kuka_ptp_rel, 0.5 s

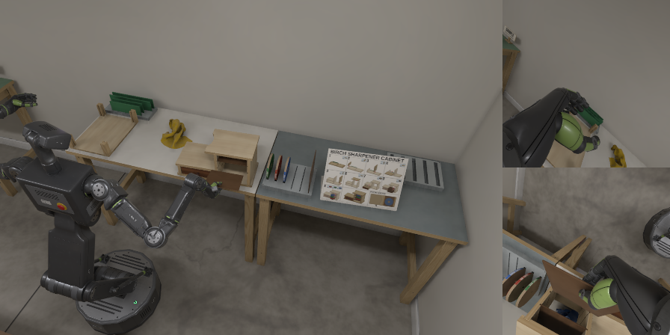R joints -45 58 72 108 -112 81 -5, 329 -652 204, 92 -25 -30, -33 -7 -94, 0, tips 14 38 124, 20 51 124, 4 51 124, -12 50 121, -27 51 108. L joints -7 69 62 123 83 -69 90, 398 407 460, 67 -69 -26, -72 -70 -2, 60, tips 15 -10 124, 21 -85 126, 4 -84 126, -13 -85 122, -28 -87 109. Torso joints 460. Base. Camera -750 -1118 1528, 67 19 -71, 28 -96 1

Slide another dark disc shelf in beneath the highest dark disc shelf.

R: PTP_REL {A1 -0.81, A2 0.67, A3 -2.92, A4 0.64, A5 -5.98, A6 -4.95, A7 -3.53}
L: GRIP(59.8)
